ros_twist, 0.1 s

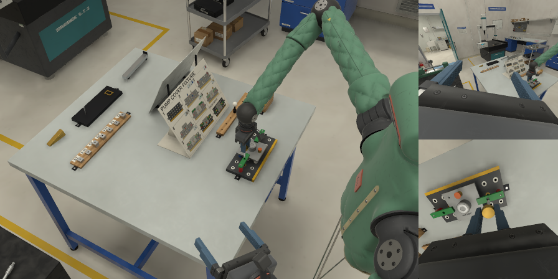R 526 -441 146, -1 0 -100, 42 91 0, 27. L 528 307 692, 65 -76 -7, -74 -61 -30, 110. Base. Camera 468 744 1491, 12 -66 -74, -99 -15 -3

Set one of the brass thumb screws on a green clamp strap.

right_twist: {linear: {x: 0.000, y: -0.003, z: -0.012}, angular: {x: 0.00, y: 0.00, z: 0.00}}
right_gripper: {position: 0.000}
left_twist: {linear: {x: -0.004, y: -0.007, z: 0.003}, angular: {x: 0.00, y: 0.00, z: 0.00}}
left_gripper: {position: 0.110}
cmd_vel: {linear: {x: 0.000, y: 0.000}, angular: {z: 0.00}}
